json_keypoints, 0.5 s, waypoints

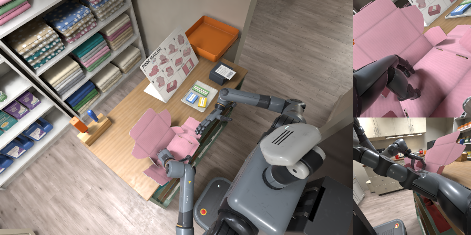R 334 -225 893, -53 54 -65, 56 80 21, 96, tips 124 1 32, 33 142 97, 6 152 102, -22 144 96. L 459 47 880, 0 -12 -99, -97 23 -3, 46, tips 17 -16 124, 26 -78 125, 6 -78 124, -15 -79 121. Base. Camera 181 250 1970, 32 -35 -88, -80 -59 -6
{"right": {"points": [398.1, -289.8, 971.1, 301.6, -271.9, 880.9, 366.4, -178.7, 904.7], "thumb": [124.0, 1.5, 32.1], "index": [33.3, 142.3, 96.9], "middle": [5.6, 151.9, 102.0], "ring": [-21.9, 144.2, 96.4]}, "left": {"points": [459.3, 61.3, 998.9, 427.0, 54.6, 878.8, 491.4, 39.4, 880.6], "thumb": [17.2, -15.6, 123.6], "index": [26.4, -78.2, 124.5], "middle": [5.6, -78.2, 124.5], "ring": [-15.4, -78.7, 121.0]}, "base": [0.0, 0.0, 0.000]}

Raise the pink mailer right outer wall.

{"right": {"points": [348.8, -320.0, 951.3, 309.3, -306.2, 824.8, 344.5, -209.0, 877.6], "thumb": [123.9, 0.6, 31.2], "index": [33.3, 141.7, 96.8], "middle": [5.6, 153.0, 101.4], "ring": [-22.2, 144.8, 95.8]}, "left": {"points": [458.7, 61.9, 986.8, 426.2, 54.9, 866.8, 490.4, 39.9, 868.5], "thumb": [18.3, -17.3, 123.8], "index": [26.2, -78.4, 124.5], "middle": [5.6, -80.6, 125.6], "ring": [-15.9, -78.5, 121.0]}}
